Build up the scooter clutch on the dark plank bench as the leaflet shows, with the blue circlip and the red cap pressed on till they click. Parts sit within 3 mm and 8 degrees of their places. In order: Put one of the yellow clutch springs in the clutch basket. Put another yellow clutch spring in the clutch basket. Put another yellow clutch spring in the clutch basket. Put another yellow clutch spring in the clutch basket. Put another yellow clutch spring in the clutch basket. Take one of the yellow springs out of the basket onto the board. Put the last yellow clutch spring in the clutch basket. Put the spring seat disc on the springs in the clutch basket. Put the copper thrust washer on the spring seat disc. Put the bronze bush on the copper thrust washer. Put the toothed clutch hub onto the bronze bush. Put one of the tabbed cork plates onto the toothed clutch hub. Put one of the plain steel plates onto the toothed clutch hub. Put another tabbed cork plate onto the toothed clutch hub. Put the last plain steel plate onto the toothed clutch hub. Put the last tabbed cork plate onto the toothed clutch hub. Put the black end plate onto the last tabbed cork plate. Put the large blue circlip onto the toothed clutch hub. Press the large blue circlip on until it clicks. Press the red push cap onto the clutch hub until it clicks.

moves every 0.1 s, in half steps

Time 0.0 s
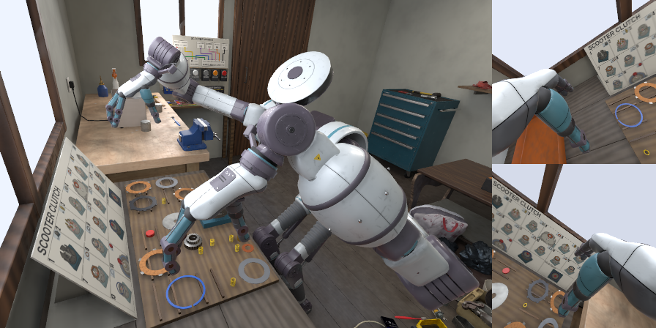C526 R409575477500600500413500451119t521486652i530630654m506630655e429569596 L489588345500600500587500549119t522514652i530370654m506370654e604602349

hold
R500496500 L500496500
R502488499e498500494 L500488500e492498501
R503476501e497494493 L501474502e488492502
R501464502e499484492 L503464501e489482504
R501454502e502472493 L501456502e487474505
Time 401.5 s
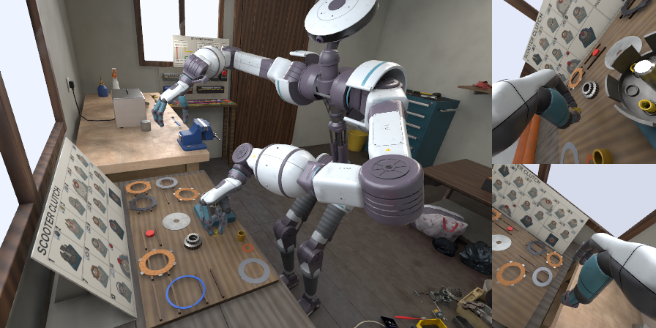C526 R427590531500600500415500447086t522505653i530611655m506612654e481530657 L486641420511591461589509545000t522455653i524426654m509445580e581566370

L490450576499532498500e474476504
L489450583500534500500e469476507
L488452588502534499500e465478509
L488452588502536499500e464476511
L489460585501536497500e466480511
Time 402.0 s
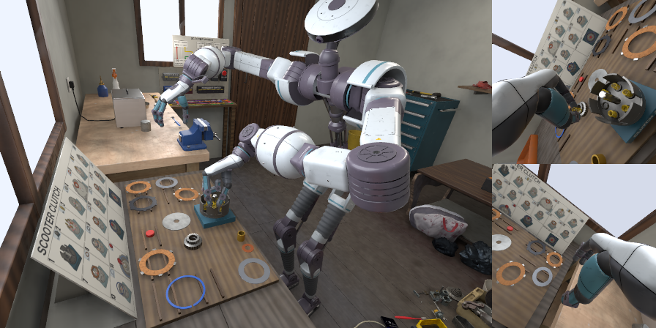C526 R427590531500600500415500447086t522505653i530611655m506612654e481530657 L483627443498591459599509513000t522455653i524426654m509444578e572560371

L491478574500532500500e470488511
L493514550500520500500
L496548525502508499500
L499554509
L501540502
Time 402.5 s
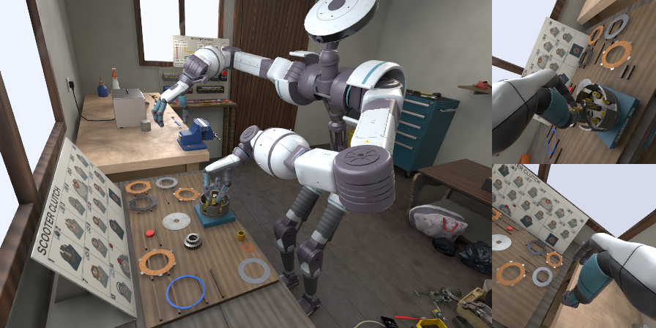C526 R427590531500600500415500447086t522505653i530611655m506612654e481530657 L481633452493591460600508501000t522455653i524426654m509444578e567563374

L502520499
Le500498500
hold
hold
hold
hold
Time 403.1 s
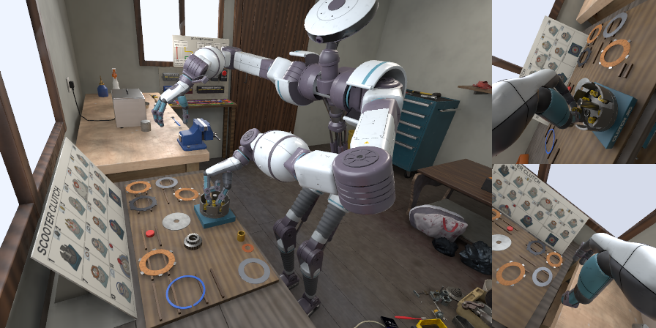C526 R427590531500600500415500447086t522505653i530611655m506612654e481530657 L482635452493591460600508501000t522455653i524426654m509444578e567564375

hold
L497512499t501492497i501508498
L495524498t501490497i501509498
L497528497
L499522498i501510497
L500512500i502511497
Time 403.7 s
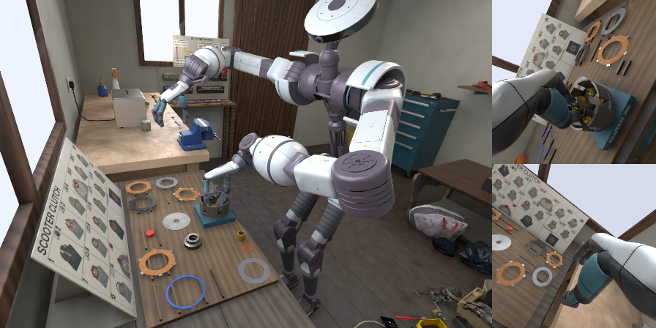C526 R427590531500600500415500447086t522505653i530611655m506612654e481530657 L481639452493591460600508502000t522454652i524426655m509444578e568567375

hold
hold
hold
hold
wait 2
L500502500
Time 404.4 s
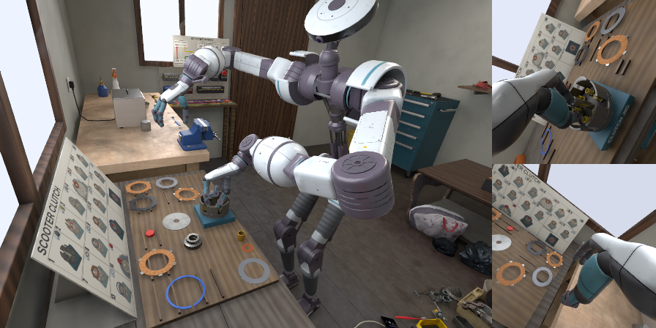C526 R427590531500600500415500447086t522505653i530611655m506612654e481530657 L481640452493591460600508502000t522455653i524427655m509444578e568567375

L499504498
L499506498
L499506498
L500506500
L500506500
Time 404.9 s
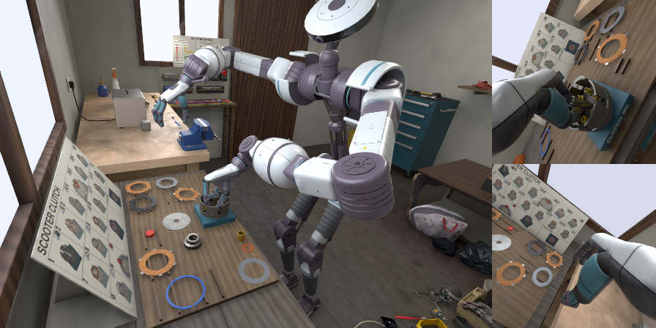C526 R427590531500600500415500447086t522505653i530611655m506612654e481530657 L481641452493591460600508502000t522455653i524427655m509444578e568568375

L500506500
L500506500
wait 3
L499500498
Lt501492498i501507498
Lt500497499i500503499
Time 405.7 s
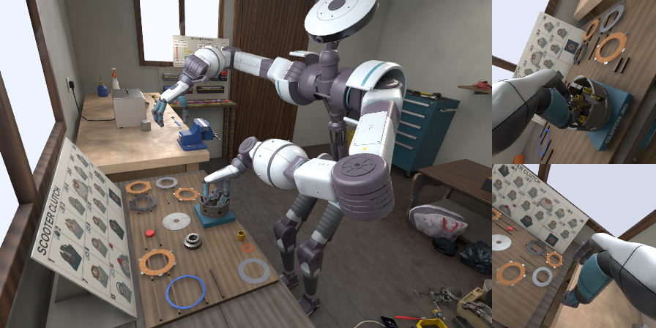C526 R427590531500600500415500447086t522505653i530611655m506612654e481530657 L481643451493591460600508502000t522455653i524426655m509444578e568569375

Lt500501500i500499500
hold
Lt500501500i500499500
Lt500501500
Lt500501500i500499500
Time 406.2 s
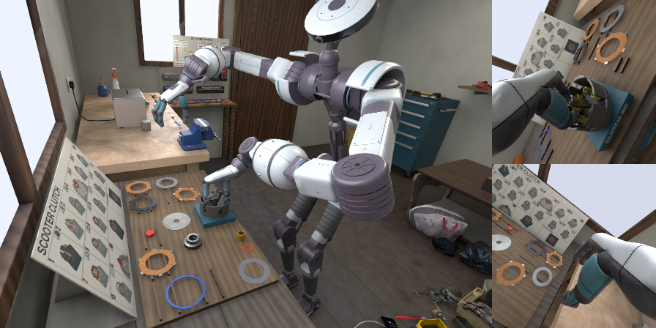C526 R427590531500600500415500447086t522505653i530611655m506612654e481530657 L481643451493591460600508502002t521457653i524424655m509444578e568569375

hold
hold
Lt500502500m500501506
Lm500501507
Lt500502500
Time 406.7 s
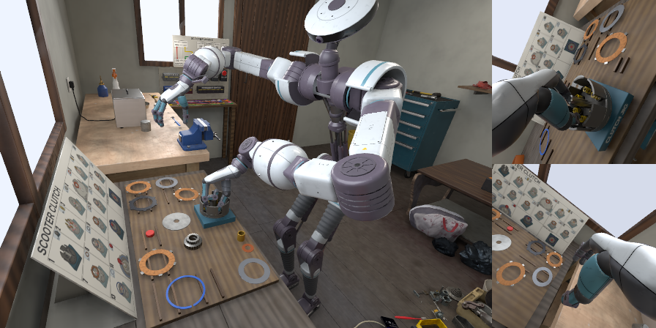C526 R427590531500600500415500447086t522505653i530611655m506612654e481530657 L481643451493591460600508502004t521459653i524424655m509445583e568569375

Lt500502500i499500500
Lm500500503
L500498500
L500496500m500500503e496490500
L500494500m499500503
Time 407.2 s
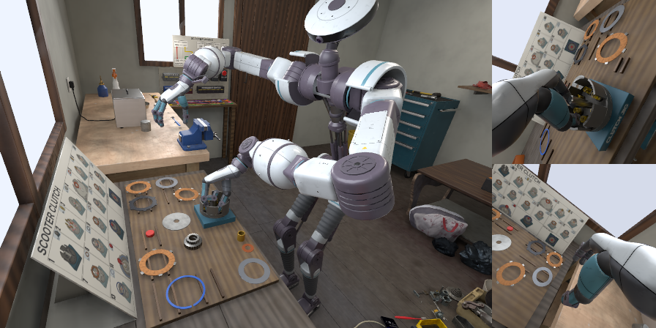C526 R427590531500600500415500447086t522505653i530611655m506612654e481530657 L481642451493591460600508501006t521461653i524424655m509445588e568568375

L500492500
L500492500m500500503
L500490500
L500488500m500500502
L500484500
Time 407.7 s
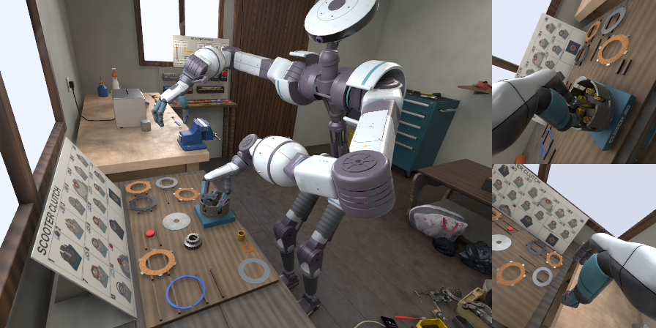C526 R427590531500600500415500447086t522505653i530611655m506612654e481530657 L481639451493591460600508502006t521461653i524424655m509445592e568567375

L498478501m500500501
L498472501
L500466500
L500464500e499476496
L500474500e497480497
